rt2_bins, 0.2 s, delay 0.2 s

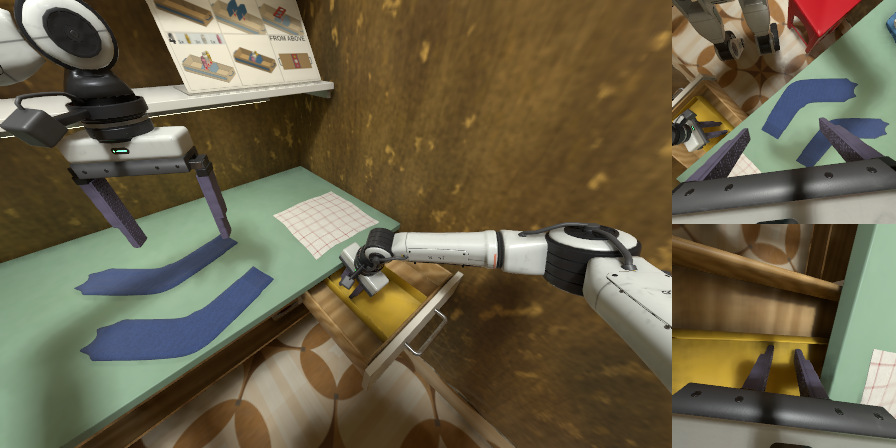R 553 -113 38, 29 18 -94, 80 49 34, 38. L 479 200 363, 0 0 -100, 0 100 0, 128. Base. Camera 155 -13 613, 77 -12 -62, -15 -99 0

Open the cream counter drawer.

0 129 128 128 128 129 128 180 128 128 128 128 128 128 0 128 128 128
